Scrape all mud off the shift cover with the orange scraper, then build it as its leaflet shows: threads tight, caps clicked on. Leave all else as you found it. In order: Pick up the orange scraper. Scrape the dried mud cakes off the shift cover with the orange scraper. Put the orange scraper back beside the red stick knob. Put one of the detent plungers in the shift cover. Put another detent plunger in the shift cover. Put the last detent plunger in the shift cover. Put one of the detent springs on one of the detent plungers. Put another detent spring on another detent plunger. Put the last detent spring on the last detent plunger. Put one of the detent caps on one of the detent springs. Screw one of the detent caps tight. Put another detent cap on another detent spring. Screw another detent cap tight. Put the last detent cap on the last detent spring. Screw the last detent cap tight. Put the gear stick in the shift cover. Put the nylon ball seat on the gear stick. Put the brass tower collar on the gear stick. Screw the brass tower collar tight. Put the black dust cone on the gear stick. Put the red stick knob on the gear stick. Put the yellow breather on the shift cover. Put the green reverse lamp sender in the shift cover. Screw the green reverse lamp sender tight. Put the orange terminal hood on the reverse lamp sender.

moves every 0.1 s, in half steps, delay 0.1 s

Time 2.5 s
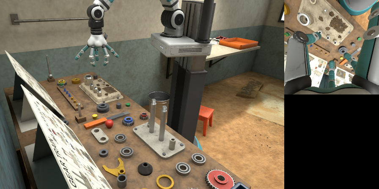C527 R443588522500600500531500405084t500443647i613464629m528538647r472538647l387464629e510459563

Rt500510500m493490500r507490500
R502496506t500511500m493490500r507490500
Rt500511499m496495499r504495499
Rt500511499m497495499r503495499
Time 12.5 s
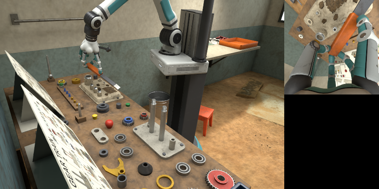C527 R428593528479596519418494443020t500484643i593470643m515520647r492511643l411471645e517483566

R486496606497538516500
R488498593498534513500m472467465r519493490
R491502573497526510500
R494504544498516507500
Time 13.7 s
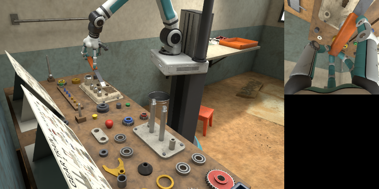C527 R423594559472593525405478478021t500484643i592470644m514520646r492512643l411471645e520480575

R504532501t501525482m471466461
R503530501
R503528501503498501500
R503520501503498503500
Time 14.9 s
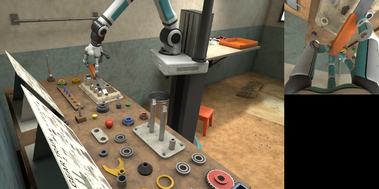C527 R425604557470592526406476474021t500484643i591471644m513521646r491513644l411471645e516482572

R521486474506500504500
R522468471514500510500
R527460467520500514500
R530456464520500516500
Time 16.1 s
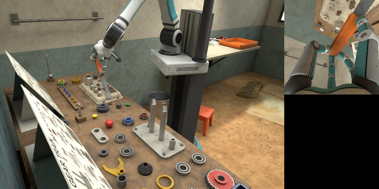C527 R440589536452571552413466465021t500484643i591471644m513520646r492512644l411471645e526481562

R511514490
R514510485
R517508481498500501500
R517508481
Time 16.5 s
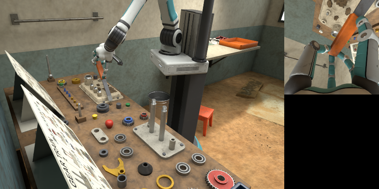C527 R442592533452571552413466465021t500484643i591471644m513520646r492512644l411471645e525482559

R511504490
hold
hold
R503480508497502499500t501524484m472466460
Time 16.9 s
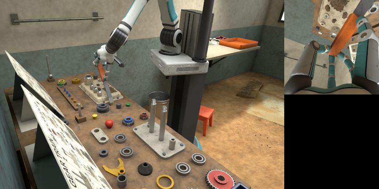C527 R444594530452571551413466465021t500484643i591471644m513520646r492512644l411471645e525483557

R505464520496504499500
R508468552489510498500
R513484585483518495500t501525483m472466460r519495491
R516494600482524496500
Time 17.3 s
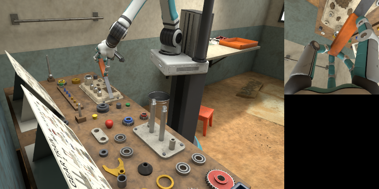C527 R445589538456575550410465473021t500483644i591471644m513520646r492512644l411471645e528480563

R518498602482526496500
R518502600482526496500
R518504602482526496500t501525482
R517504602483526495500
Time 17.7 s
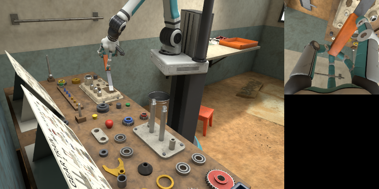C527 R449589560468583546406466495020t500483644i591470644m513520646r492512644l411471645e535476576

R517506602485526495500
R518510600485526495500
R518512600487526494500
R515516598489528493500
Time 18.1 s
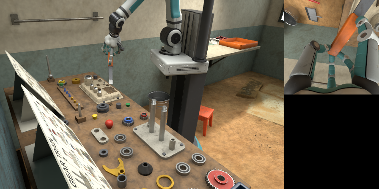C527 R453592582480589541406470518020t500483644i591470644m513520646r492512644l411471645e541474583

R515522592489526493500
R512526570492520494500
R507524544494516496500
R503514520
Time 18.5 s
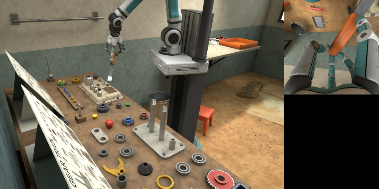C527 R456598600491592537410477536020t500483644i591470644m513520646r492512644l411471645e540474585

hold
R503498501t501525482r518496492
hold
R501500502
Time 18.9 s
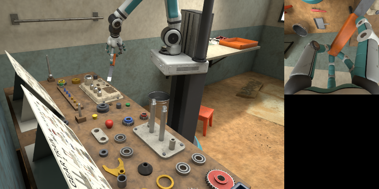C527 R457599601493593537410478538021t500483644i591471644m513520645r492512644l411471645e538475585

R500514500499504496500
R499530498497506492500
R497524491500504494500
R497510486504500499500
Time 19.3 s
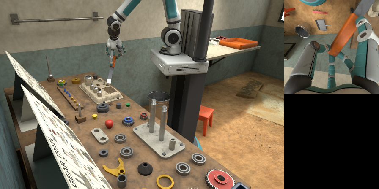C527 R456604601497593537411481541021t500483644i591471644m513520645r492512644l411471645e533475585

R496500482504498501500t501525481
R495498479502496499500t501525482
R489494474502492499500
R484488465506490500500t501525482r519494490
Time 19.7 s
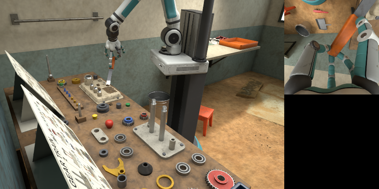C527 R455604597497592539410480539021t500483644i591471644m512520645r491512644l411471645e530476584

R482476460515490501500
R484468453520490502500
R486466448522488501500
R485466446522488501500
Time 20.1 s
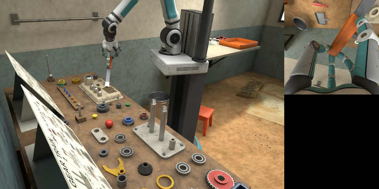C527 R451599588494588547407477530021t500483644i591471644m512520645r491512644l411471645e529477580

R487468445522490503500
R491470444522490503500
R495472444522490503500
R495474444520490504500
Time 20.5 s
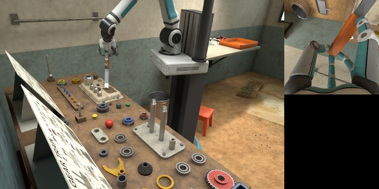C527 R448591574487577562406471516021t500483644i591471644m512520645r491512644l411471645e526478574

R493480443516486503500
R492486441511484502500
R492490441507482502500
R494496441503480501500
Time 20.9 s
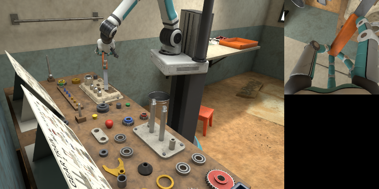C527 R446587561478570568405468502021t500483644i591471644m512520645r491512644l411471645e524480567

R498498439500482500500
R502498440500484500500
R510500444497490499500t501525482m474465460r518495491
R517500452496496499500
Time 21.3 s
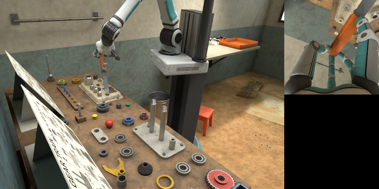C527 R445587549470569566406468491021t500483644i591471644m512520645r491512644l411471645e523481562

R515504465496498499500
R511512477
R507516485
R507516489
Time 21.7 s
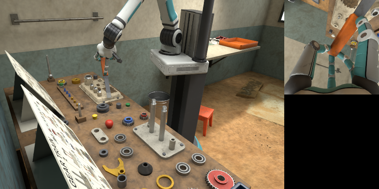C527 R448589539469571563406469489021t500483644i591471644m513520645r491512644l411471645e523483559

R508510487
R509508484
R510508480
R511508477
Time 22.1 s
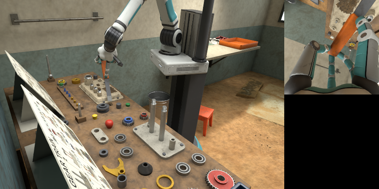C527 R449592535469571563406469489021t500483644i591471644m513520645r491512644l411471645e522484556

R508504487
hold
hold
hold
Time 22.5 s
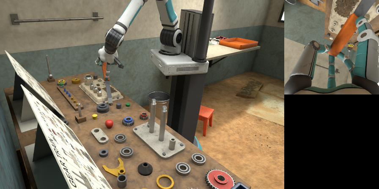C527 R450594533469571563406469489021t500483644i591471644m513520645r491512644l411471645e522485554

R501476504497500499500
R498460511496500499500
R483464542490502497500
R470478572485504495500
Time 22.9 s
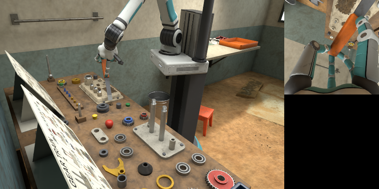C527 R450589533470572562406469490021t500483644i591471644m513520645r491512644l411471645e523483556

R461492588481504494500
R459502590481502494500
R459510590483502495500
R461514588482504496500
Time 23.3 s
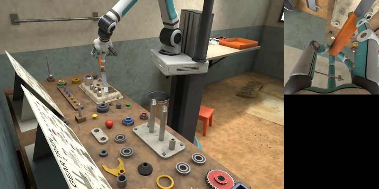C527 R441588553475582552404473496021t500483644i591471644m513520645r491512644l411471645e525479568

R459516588481504494500
R459518590483504493500
R463522587483504493500
R466522580483504495500
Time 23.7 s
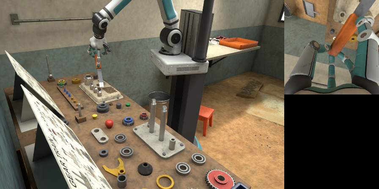C527 R432593572481589541403478503021t500483644i591471644m513520645r491512644l411471645e522479575

R473520562486502496500
R483518542490502497500
R493510522
R498500507498500501500
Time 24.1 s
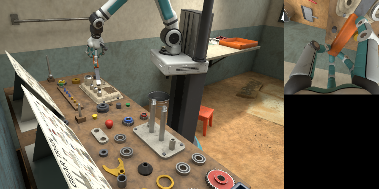C527 R426598584485593534402481507021t500483644i590471644m513520645r491512644l411471645e517480580

hold
hold
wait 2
R502498499
hold
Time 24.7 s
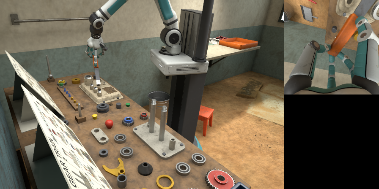C527 R426598584484593534402481507021t500483644i590471644m513520645r491512644l411471645e517480580

hold
hold
R503516501499500498500
R504532501499498498500
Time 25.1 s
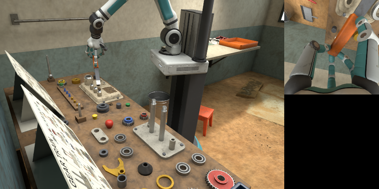C527 R426599584484593534402481507021t500483644i590471644m513520645r491512644l411471645e517480580

R504528494502498499500
R506512487
R500502483501496502500
R494500483500492500500
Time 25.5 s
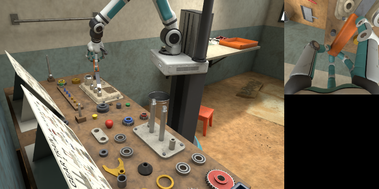C527 R427604582485592535402482505021t500483644i591471644m513520645r491512644l411471645e514482578

R489500481500490500500
R486500477500488500500
R484496474503486501500
R484490474505484502500
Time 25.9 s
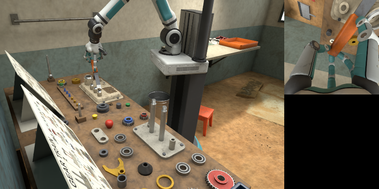C527 R423604578482592534402482497021t500483644i591471644m512520645r491512644l411471645e512483577

R488482464510482505500
R488474453515480507500
R490470446517478511500
R495470444517478511500
